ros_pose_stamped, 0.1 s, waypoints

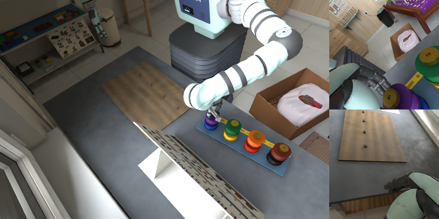R 423 -366 901, -45 -3 -89, 64 69 -34, 81, tips 13 -10 103, 18 89 104, 3 90 105. L 444 378 848, 0 0 -100, 99 12 0, 33, tips 12 -17 104, 20 -63 106, 5 -62 105. Base. Camera 873 617 1500, -38 -47 -80, -72 70 -7
right_pose: {position: {x: 0.4231, y: -0.3665, z: 0.9012}, orientation: {x: -0.380, y: -0.896, z: 0.103, w: 0.207}}
right_gripper: {position: 0.0806}
right_thumb: {thumb_x: 0.0126, thumb_y: -0.0104, thumb_z: 0.1033}
right_index: {index_x: 0.0178, index_y: 0.0890, index_z: 0.1043}
right_middle: {middle_x: 0.0034, middle_y: 0.0897, middle_z: 0.1053}
left_pose: {position: {x: 0.4442, y: 0.3783, z: 0.8475}, orientation: {x: 0.664, y: 0.747, z: 0.001, w: 0.000}}
left_gripper: {position: 0.0329}
left_thumb: {thumb_x: 0.0123, thumb_y: -0.0169, thumb_z: 0.1041}
left_index: {index_x: 0.0203, index_y: -0.0629, index_z: 0.1057}
left_middle: {middle_x: 0.0055, middle_y: -0.0620, middle_z: 0.1053}
base: {forward: 0.0000, left: 0.0000, turn_left: 0.000}

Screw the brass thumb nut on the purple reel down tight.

right_pose: {position: {x: 0.4234, y: -0.3663, z: 0.9010}, orientation: {x: -0.380, y: -0.896, z: 0.103, w: 0.207}}
right_thumb: {thumb_x: 0.0126, thumb_y: -0.0103, thumb_z: 0.1033}
right_middle: {middle_x: 0.0034, middle_y: 0.0896, middle_z: 0.1053}
left_pose: {position: {x: 0.4444, y: 0.3789, z: 0.8474}, orientation: {x: 0.568, y: 0.823, z: 0.000, w: 0.000}}
left_gripper: {position: 0.0227}
left_thumb: {thumb_x: 0.0124, thumb_y: -0.0209, thumb_z: 0.1051}
left_index: {index_x: 0.0203, index_y: -0.0559, index_z: 0.1057}
left_middle: {middle_x: 0.0055, middle_y: -0.0570, middle_z: 0.1053}
base: {forward: 0.0001, left: -0.0006, turn_left: 0.000}
